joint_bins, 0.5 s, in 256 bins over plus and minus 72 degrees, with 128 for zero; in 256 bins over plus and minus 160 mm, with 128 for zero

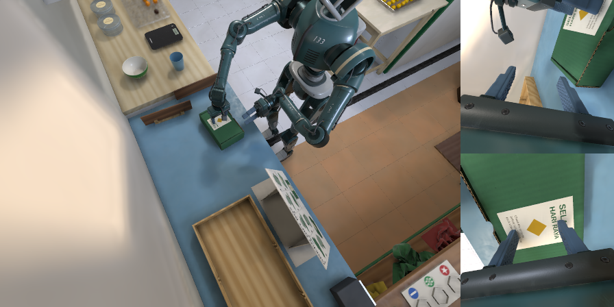R joints 88 0 -116 50 105 -68 -47, 570 -19 85, 2 -1 -100, 100 8 2, 66. L joints 61 31 -103 121 -21 -98 12, 473 95 164, 97 7 -24, -24 -3 -97, 70. Torso joints 489. Base. Camera 819 562 1129, -18 -33 -93, -87 48 0

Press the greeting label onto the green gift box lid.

126 132 128 130 126 130 126 154 128 128 128 128 128 128 128 163 128 128 128 128
